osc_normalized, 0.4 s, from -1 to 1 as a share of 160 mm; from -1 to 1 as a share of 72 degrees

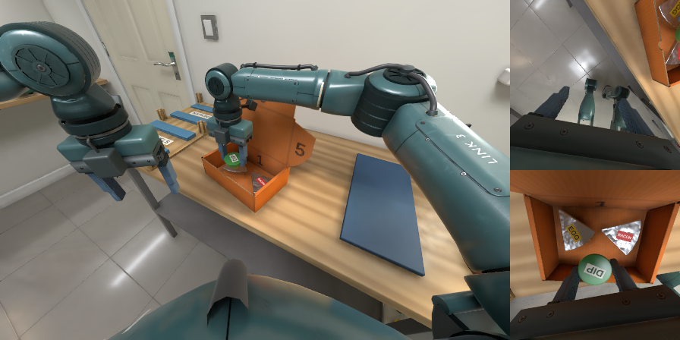R 510 11 103, 0 -2 -100, -56 -83 1, 55. L 345 172 172, 1 -2 -100, 4 -100 2, 90. Base. Camera 112 -9 415, 74 -8 -67, -11 -99 0

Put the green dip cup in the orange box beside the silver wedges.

[-0.004, 0.006, -0.384, 0.000, 0.000, 0.000, 0.05, 0.000, 0.000, 0.000, 0.000, 0.000, 0.000, -0.64, 0.000, 0.000, 0.000]
